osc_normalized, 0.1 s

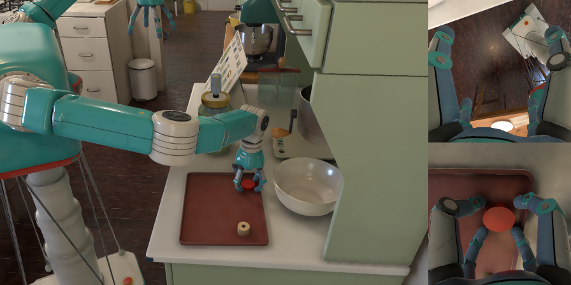R 544 -354 877, 0 0 -100, 34 -94 0, 51, tips 0 -32 123, 32 0 123, 0 32 123, -32 0 123. L 420 91 1231, 0 0 -100, 0 -100 0, 126, tips 0 73 123, 73 0 123, 0 -73 123, -73 0 123. Base. Camera 116 -1025 1530, 36 76 -54, 91 -43 0

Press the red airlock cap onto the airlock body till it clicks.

[0.000, 0.000, 0.000, 0.000, 0.000, 0.000, 0.30, 0.000, 0.012, 0.000, -0.015, 0.000, 0.000, 0.000, -0.016, 0.000, 0.013, 0.000, 0.000, 0.000, 0.000, 0.000, 0.000, 0.000, 0.000, -1.00, 0.000, 0.000, 0.000, 0.000, 0.000, 0.000, 0.000, 0.000, 0.000, 0.000, 0.000, 0.000, 0.000, 0.000, 0.000]
